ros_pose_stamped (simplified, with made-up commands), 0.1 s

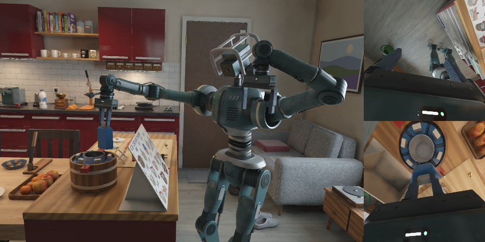R 645 -293 286, 13 5 -99, 39 -92 0, 29. L 323 339 424, 0 0 -100, 0 -100 0, 110. Base. Camera 1155 917 564, -62 -76 -20, -78 63 3
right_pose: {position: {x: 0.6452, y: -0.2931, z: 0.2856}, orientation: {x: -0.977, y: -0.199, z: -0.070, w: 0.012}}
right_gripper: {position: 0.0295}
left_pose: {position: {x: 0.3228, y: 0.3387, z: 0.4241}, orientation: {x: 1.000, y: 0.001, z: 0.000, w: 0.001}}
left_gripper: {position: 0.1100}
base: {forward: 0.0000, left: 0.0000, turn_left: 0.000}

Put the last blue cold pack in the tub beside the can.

right_pose: {position: {x: 0.6452, y: -0.2953, z: 0.2666}, orientation: {x: -0.977, y: -0.199, z: -0.070, w: 0.012}}
right_gripper: {position: 0.0155}
left_pose: {position: {x: 0.3224, y: 0.3386, z: 0.4244}, orientation: {x: 1.000, y: 0.001, z: 0.000, w: 0.001}}
base: {forward: -0.0002, left: 0.0001, turn_left: 0.000}
